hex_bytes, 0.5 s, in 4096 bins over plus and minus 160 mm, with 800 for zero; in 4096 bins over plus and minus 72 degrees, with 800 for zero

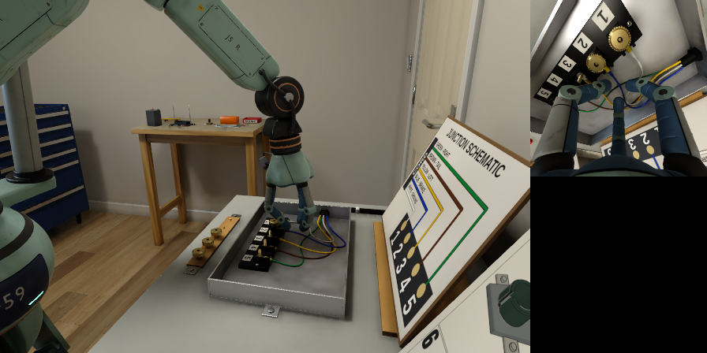R 57 304 622, 13 99 -3, 99 -13 4, 24, tips 0 -20 146, 17 10 147, -17 10 146. Base. Camera 343, -1 31 95, 100 3 0

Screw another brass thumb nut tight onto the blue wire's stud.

8468088917FC8007F7D44800800800800800800800800800800800800
